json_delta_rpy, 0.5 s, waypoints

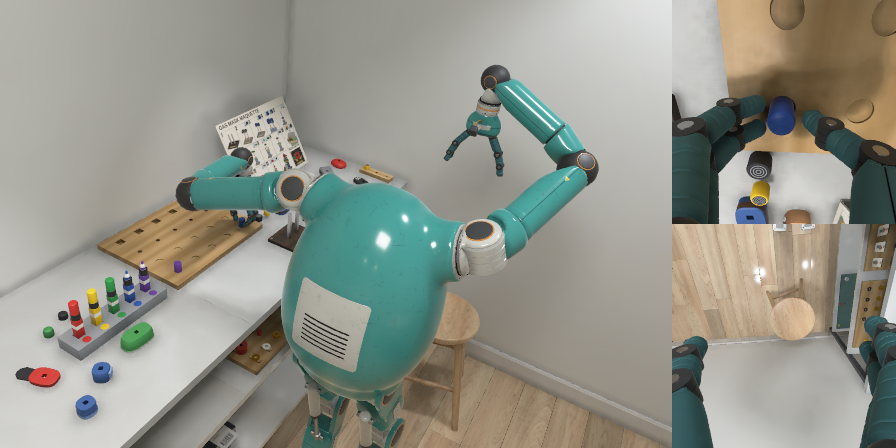R 361 -89 1233, 0 0 -100, 0 100 0, 126, tips 0 -75 146, 12 74 147, -12 74 147. L 221 610 823, 0 0 -100, -3 100 0, 30, tips 0 24 145, 12 -23 146, -12 -23 147. Base. Camera -1047 -434 1896, 74 39 -55, 52 -85 9

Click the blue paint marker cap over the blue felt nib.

{"left": {"position": {"x": -0.3, "y": -1.0, "z": -0.5}, "grip": 0.10, "thumb": {"thumb_x": 0.0, "thumb_y": -9.6, "thumb_z": 0.0}, "index": {"index_x": 0.0, "index_y": 7.8, "index_z": 0.0}, "middle": {"middle_x": 0.0, "middle_y": 9.4, "middle_z": 0.0}}, "base": {"forward": 0.1, "left": 0.0, "turn_left": 0.0}}
